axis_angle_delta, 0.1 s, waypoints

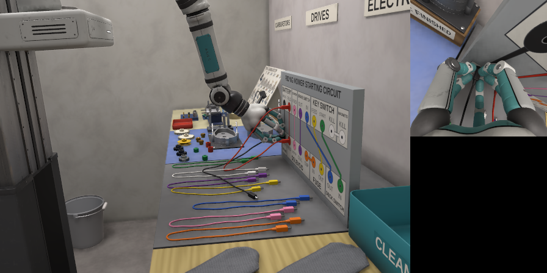R 690 250 96, 79 -4 -61, -24 -94 -25, 25, tips 0 -22 145, 12 -4 142, 11 15 144, -10 18 145, -19 -9 145. Base. Camera 375 -940 416, 4 97 -25, 100 -6 -6

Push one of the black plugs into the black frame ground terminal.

position: 0.1 0.0 0.4; rotation: 0.92 0.38 -0.14 0.4; gripper: 4.0; thumb: 0.0 -0.5 0.1; index: 1.9 -0.6 0.6; middle: 0.5 0.6 0.3; ring: -0.9 0.6 0.2; little: -0.9 0.0 0.2
base: -0.1 0.0 0.0
